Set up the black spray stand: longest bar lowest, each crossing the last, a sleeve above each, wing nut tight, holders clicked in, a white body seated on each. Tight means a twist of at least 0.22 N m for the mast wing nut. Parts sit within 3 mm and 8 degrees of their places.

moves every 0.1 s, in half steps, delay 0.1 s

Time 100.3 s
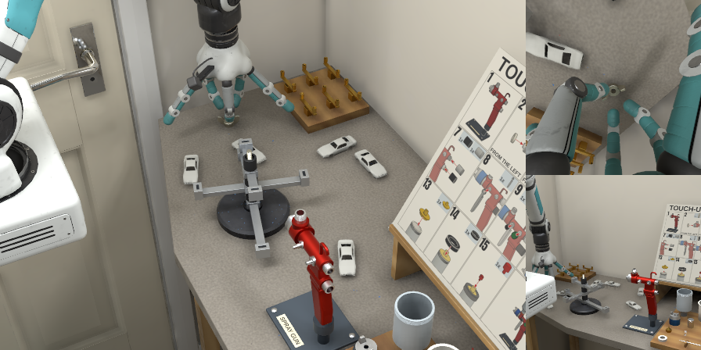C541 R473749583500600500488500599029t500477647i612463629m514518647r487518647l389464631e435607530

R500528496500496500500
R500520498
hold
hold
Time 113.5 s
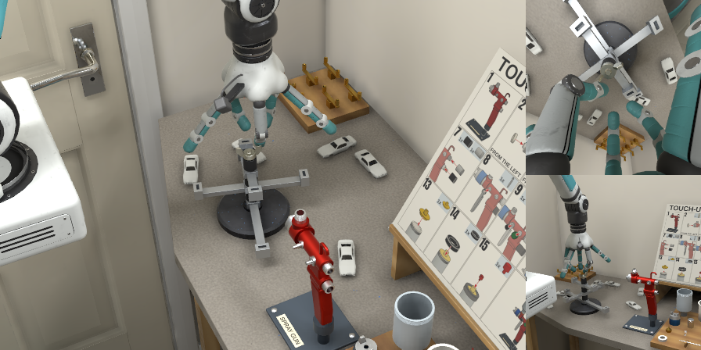C541 R488720528500600500480500598036t500477645i612464629m516522647r484523647l387464629e426584493

R476498463500466500500t500495502
R464498470500466500500t500494502
R457500480500464500500t500495502
R455500490500464500500t500496501
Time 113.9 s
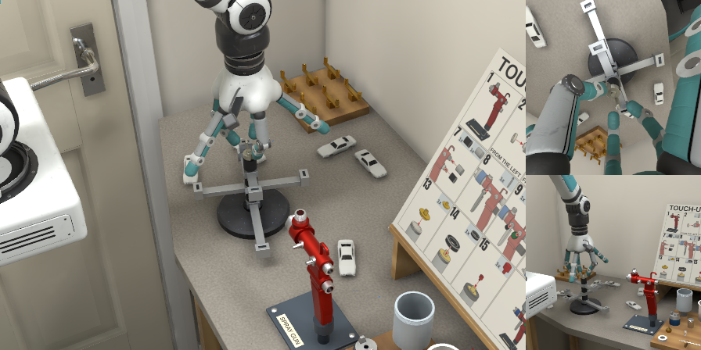C541 R483720521500600500454500589039t500473646i612464629m516522647r484523647l387464629e421582490

R460498504500466500500
R465498516500466500500
R475498523500466500500t500503500
R487498527500466500500t500504499
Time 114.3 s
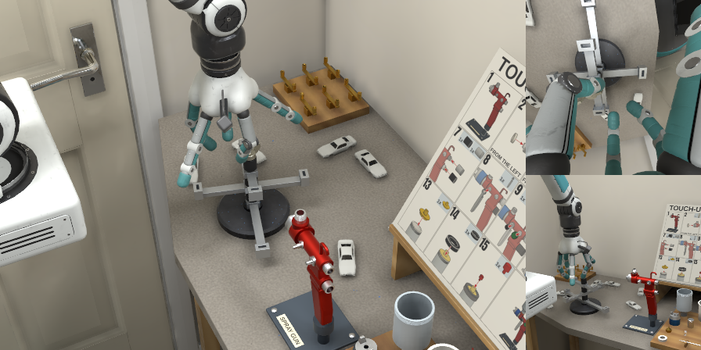C541 R475720523500600500432500573042t500468648i612464629m516522647r484523647l387464629e417581489

R503500526500464500500t500506499
R515500521500464500500t500506498
R525498513502464500500t500505498
R530498500502464500500
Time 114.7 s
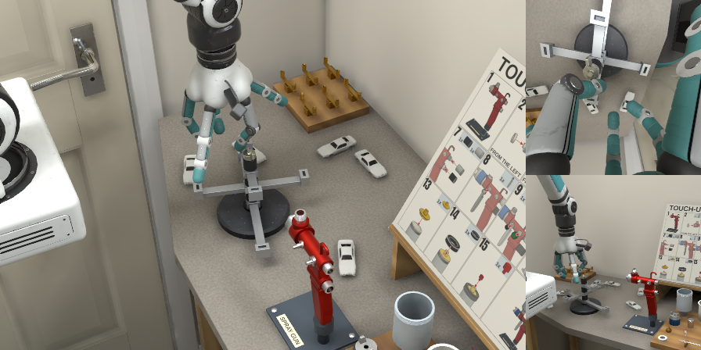C541 R476720528500600500415500552038t500474646i612464629m516522647r484523647l387464629e419582492

R531500486500466500500
R531500474500466500500t500497501
R520500463500464500500
R510500455500464500500t500495502
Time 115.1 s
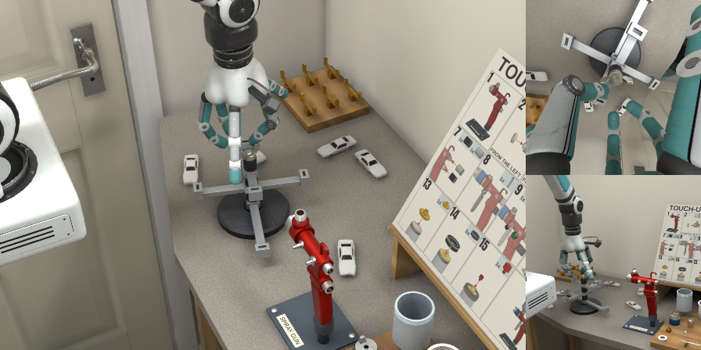C541 R482720525500600500404500528036t500477645i612464629m516522647r484523647l387464629e422582491

R497498454500466500500t500495502
R488498457500468500500t500495502
R488498473500480498500
R493498490
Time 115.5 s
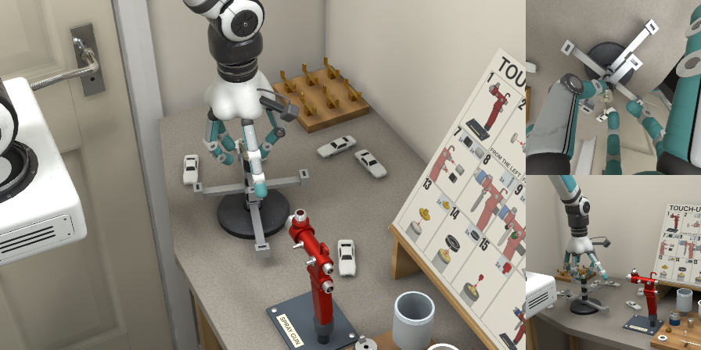C541 R482720516500600500400500503041t500470647i612464629m516522647r484523647l387464629e420581488

R506498508500500500500t500501500
R515500519t500502499
R515506517t500502499
R509512510t500502499
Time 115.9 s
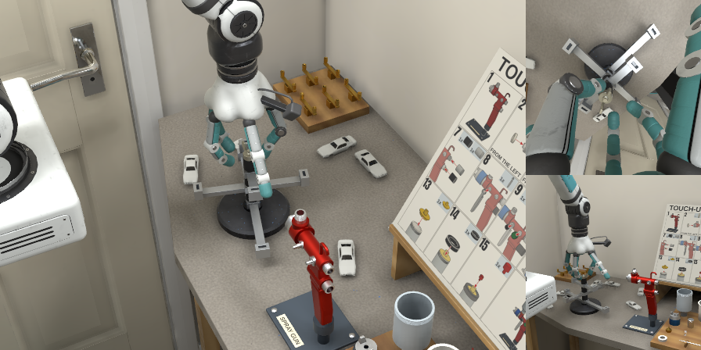C541 R484721519500600500400500502040t500471647i612464629m516522647r484523647l387464629e422582490

R504508504
hold
hold
hold
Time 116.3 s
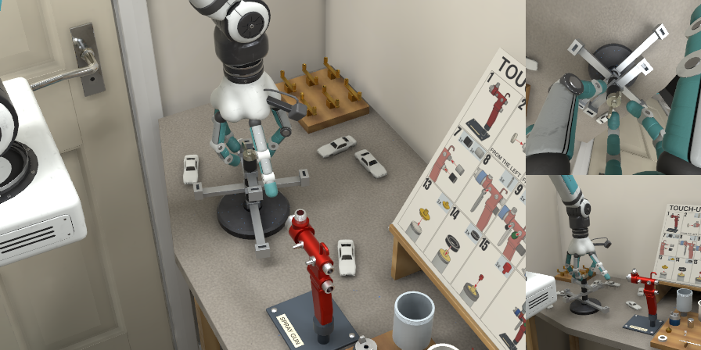C541 R485722520500600500400500502039t500472647i612464629m516522647r484523647l387464629e424583491

Rt500503500m498497500r502497500
Rt500505500m497496500r503496500
Rt500505500m497496500r503495500
Rt500505500m497496500r503495500
